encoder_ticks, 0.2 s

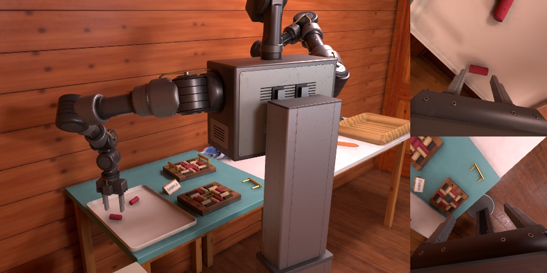R joints 120 26 -113 137 -65 12 -146, 380 -180 352, 0 0 -100, -27 -96 0, 110. L joints 76 56 -118 93 -51 -9 -92, 437 444 58, 0 -1 -100, -62 -78 1, 55. Torso joints 916. Base. Camera -851 641 766, 86 -40 -32, -43 -90 -1
3413,2347,766,3607,1313,2185,382,110,2915,2683,710,3110,1466,1941,998,55,916,0,0,2048

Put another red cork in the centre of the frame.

3413,2347,766,3608,1313,2185,383,110,2911,2681,709,3105,1470,1940,996,55,916,0,0,2048
